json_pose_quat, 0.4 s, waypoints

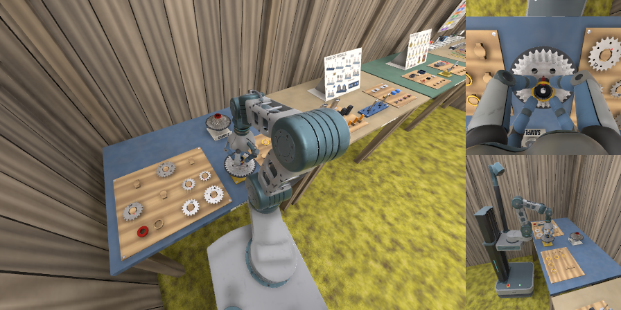R 438 -27 115, 0 0 -100, 54 84 0, 38, tips 0 -29 157, 28 0 157, 0 28 156, -29 0 157. Base. Camera 14 140 673, 62 -19 -76, -30 -95 0
{"arm": {"position": [0.438, -0.027, 0.115], "rotation": [0.001, -0.282, -0.959, 0.000], "gripper": 0.038, "thumb": [0.000, -0.029, 0.157], "index": [0.028, 0.000, 0.157], "middle": [0.000, 0.028, 0.156], "ring": [-0.029, 0.000, 0.157]}, "base": [0.000, 0.000, 0.000]}

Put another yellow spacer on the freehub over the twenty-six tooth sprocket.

{"arm": {"position": [0.438, -0.027, 0.103], "gripper": 0.023, "thumb": [0.000, -0.025, 0.156], "index": [0.022, 0.000, 0.155], "middle": [0.000, 0.023, 0.155], "ring": [-0.023, 0.000, 0.154]}}
